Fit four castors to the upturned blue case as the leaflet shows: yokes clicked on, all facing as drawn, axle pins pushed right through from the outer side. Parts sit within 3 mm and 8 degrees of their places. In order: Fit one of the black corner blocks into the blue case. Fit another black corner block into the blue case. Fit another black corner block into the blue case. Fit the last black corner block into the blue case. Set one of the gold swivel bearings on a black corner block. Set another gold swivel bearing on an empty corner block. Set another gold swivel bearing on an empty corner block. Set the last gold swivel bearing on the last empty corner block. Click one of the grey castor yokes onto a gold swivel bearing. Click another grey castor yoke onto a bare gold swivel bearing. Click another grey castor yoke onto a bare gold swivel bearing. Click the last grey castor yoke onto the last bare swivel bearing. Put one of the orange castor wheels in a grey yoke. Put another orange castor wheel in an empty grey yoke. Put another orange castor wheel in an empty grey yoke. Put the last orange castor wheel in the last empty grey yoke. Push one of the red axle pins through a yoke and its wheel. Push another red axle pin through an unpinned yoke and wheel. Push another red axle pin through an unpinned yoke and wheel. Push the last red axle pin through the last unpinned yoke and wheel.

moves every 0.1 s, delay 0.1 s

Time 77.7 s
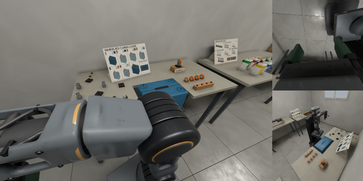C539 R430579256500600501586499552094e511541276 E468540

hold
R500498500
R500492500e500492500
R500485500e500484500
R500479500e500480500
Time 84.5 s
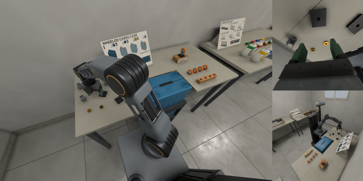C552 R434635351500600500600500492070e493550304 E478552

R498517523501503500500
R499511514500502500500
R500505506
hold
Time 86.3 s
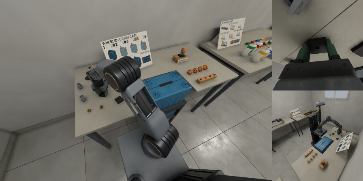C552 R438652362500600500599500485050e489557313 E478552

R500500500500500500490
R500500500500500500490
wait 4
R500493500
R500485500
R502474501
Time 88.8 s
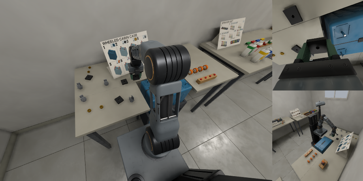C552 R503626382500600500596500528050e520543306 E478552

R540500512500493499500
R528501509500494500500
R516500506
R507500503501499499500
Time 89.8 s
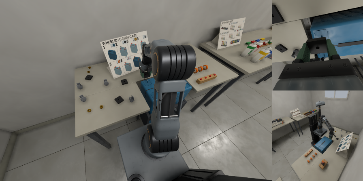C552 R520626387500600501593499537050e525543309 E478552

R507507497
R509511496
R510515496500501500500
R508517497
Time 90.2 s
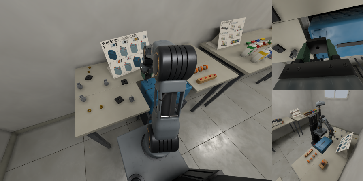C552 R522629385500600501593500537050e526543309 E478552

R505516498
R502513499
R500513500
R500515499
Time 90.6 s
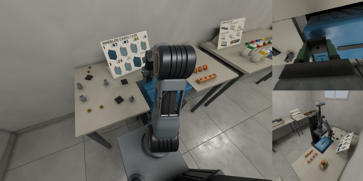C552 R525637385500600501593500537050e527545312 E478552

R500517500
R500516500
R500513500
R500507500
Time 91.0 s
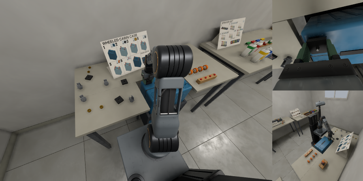C552 R525643385500600500593500537050e526546314 E478552

hold
hold
R500500500500500500518
R500499500
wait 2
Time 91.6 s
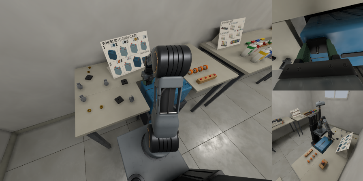C552 R525645385500600500593500537050e526547315 E478552

hold
hold
hold
hold
R500494500
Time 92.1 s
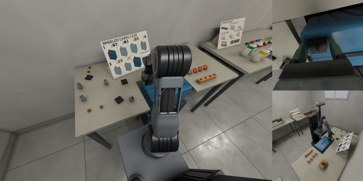C552 R525645385500600500593500537068e526547315 E478552

R500487500
R499481500500500500503
R497478501
R486481503
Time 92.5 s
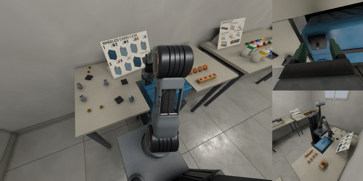C552 R524640384500600500593500537068e527545313 E478552

R473487505
R461493507
R454497508
R450500509
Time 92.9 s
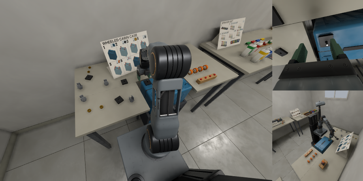C552 R513633387500600500593500537071e523545312 E478552

R449502509500501501500
R450506509
R451510509
R458517508
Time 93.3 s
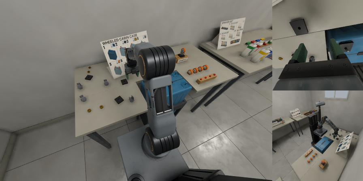C552 R491634391500600500593500536071e515549317 E478552

R467522506
R481521503
R493515501
R499507500
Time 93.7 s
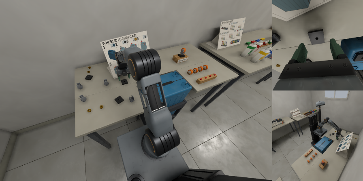C552 R477643393500600500593500536071e507556324 E478552

R500503500
hold
hold
hold
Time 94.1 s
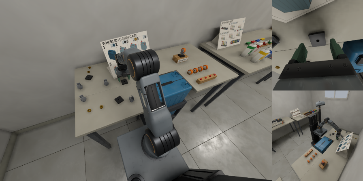C552 R476644393500600500593500536071e507556324 E478552

R500503501499500500500
R500508501
R500514501500499500500
R500516500500499500460
R500514500500500500460
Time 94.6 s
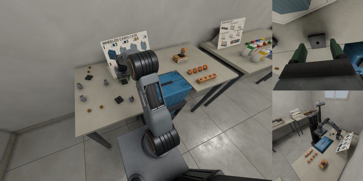C552 R476649394500600500593500537071e506559327 E478552

R500510500500500500460
hold
R500502500500500500460
R500500500500500500460
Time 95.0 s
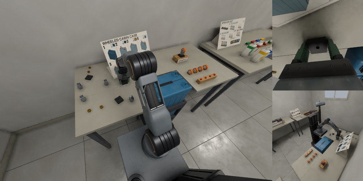C552 R476652394500600499593500537054e505560327 E478552

R500500500500500500490
R500500500500500500490
R500500500500500500490
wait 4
R500494500
R501486500
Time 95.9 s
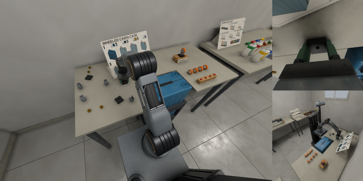C552 R476652394500600500593500537050e505560327 E478552

R502473500
R504463501
R511459502
R519460504
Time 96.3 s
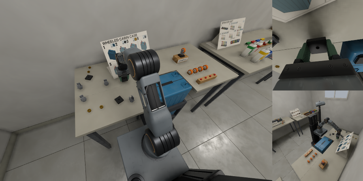C552 R478639394500600500593500537050e509554322 E478552

R531467506
R541477507
R548489508
R552497509
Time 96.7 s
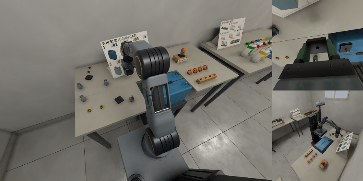C552 R493626396499600500593501537050e516550320 E478552

R553500509
R553500509
R553500509
R553501509
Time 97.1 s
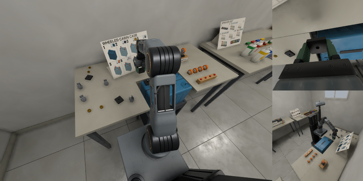C552 R513626400499600499593501537050e523550320 E478552

R553501508
R552500508
R552500509501500499500
R553500509
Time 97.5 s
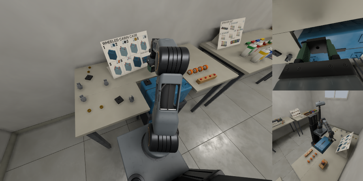C552 R537626403499600499593501537050e531552323 E478552

R553500509
R552500509
R552500509
R552500508
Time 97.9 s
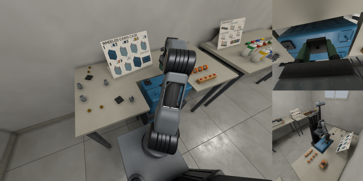C552 R560626407500600500593500537050e540557328 E478552

R549500508
R543500507
R530501505
R518501503
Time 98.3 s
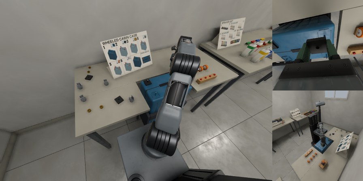C552 R582626410500600500593501536050e550565333 E478552

R508500501
hold
R500499501
hold
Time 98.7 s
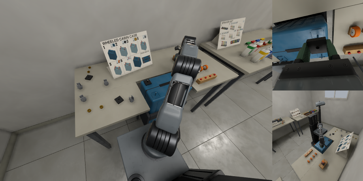C552 R587627411500600500593500536050e553568334 E478552

hold
hold
hold
R500503498
R500507497
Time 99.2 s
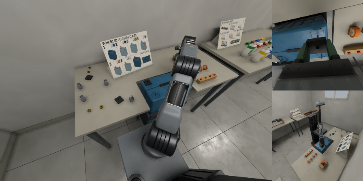C552 R587627411500600500593500536050e553568334 E478552

R501512496
R501516496
R500516496
R500514498
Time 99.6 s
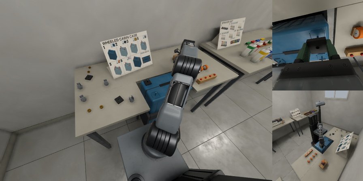C552 R587632409500600500593500536050e553568334 E478552

R500513499
R500513500
R500515500
R500517500
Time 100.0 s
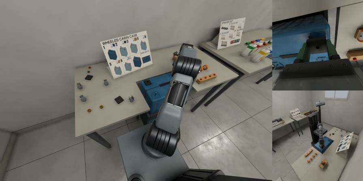C552 R587638409500600500593500536050e553568334 E478552

R500516500
R500513500
R500507500
hold
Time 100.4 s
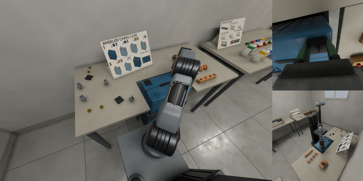C552 R587645409500600500593500537050e554570336 E478552

hold
R500501500500500500518
R500500500
hold
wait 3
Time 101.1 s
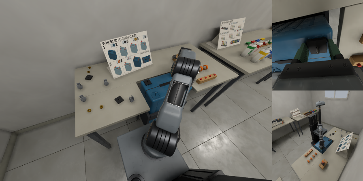C552 R587645409500600500593500536064e554571336 E478552

hold
hold
R500493500
R500486500
R499480500500501500503
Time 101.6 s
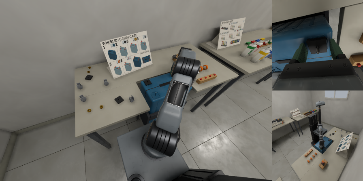C552 R587644409500600500593500537068e554570335 E478552

R496478499499502500500
R485482497498506499500
R472488495496510499500
R459493493494515499500
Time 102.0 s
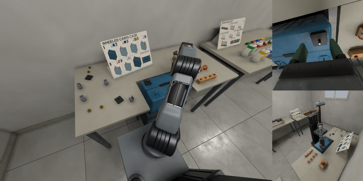C552 R584635409500600499595500532070e552567333 E478552

R451497491493519499500
R446499490493520499500
R445499490493520500500
R445499490492520501500
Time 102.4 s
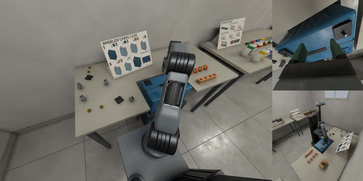C552 R564633405501599489600500506071e542561332 E478552

R445500490492520501500
R445500491492521502500
R444500491492521503500
R444500491493521503500
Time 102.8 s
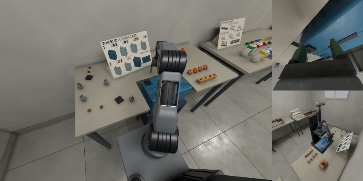C552 R539633401495598478597500475071e533559332 E478552

R444499491493521504500
R444499491493520505500
R444499491494520505500
R444499491494521505500
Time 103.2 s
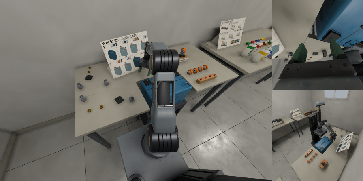C552 R514633397482594472584500446071e526559331 E478552

R444499492495521506500
R443500493495521506500
R443499493495521506500
R444499493496520507500
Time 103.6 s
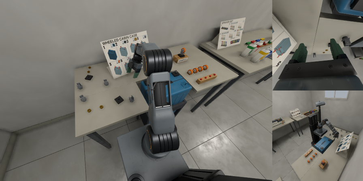C552 R490633393467590472563499422071e519557329 E478552

R444499493497520508500
R444498494497521508500
R444498494498521508500
R444499494499521508500
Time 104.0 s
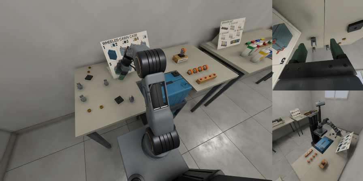C552 R465632390450585480536499407071e512556326 E478552

R444499495499521508500
R445499495499521508500
R445499496500521508500
R445498498501520507500
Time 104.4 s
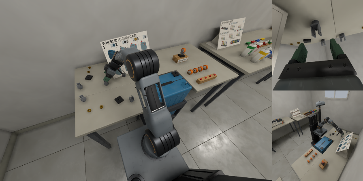C552 R440632387438578496505499400071e505555322 E478552

R446498503501519507500
R448499514502514506500
R452500525502508503500
R456502534501504502500
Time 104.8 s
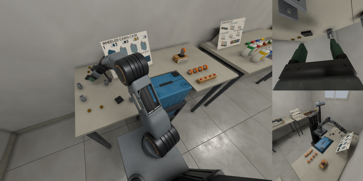C552 R413632390432572515478499402071e492562323 E478552

R460505538
R466514535
R473520529
R484520518
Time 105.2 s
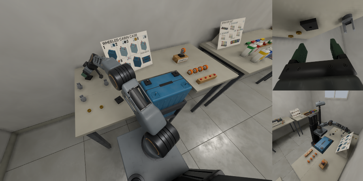C552 R399634403432571516476499403071e484579331 E478552

R494516509
R499508504
hold
hold
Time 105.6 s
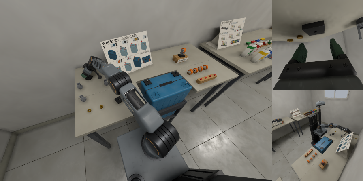C552 R394641408432571517476499403071e480592335 E478552

hold
hold
R501503500
R501507499
R501513499500499500500
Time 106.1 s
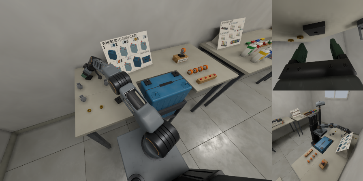C552 R394642408431571517476500403071e481592335 E478552

R501517499500499500460
R501515500500500500460
R500510500500500500460
R500505500
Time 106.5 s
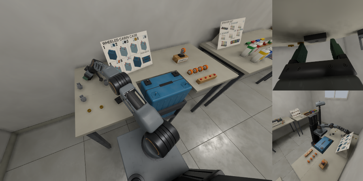C552 R395648408431571517476500403071e480594335 E478552

R500501500500500500460
R500499500500500500460
R500500500500500500460
R500500500500500500490
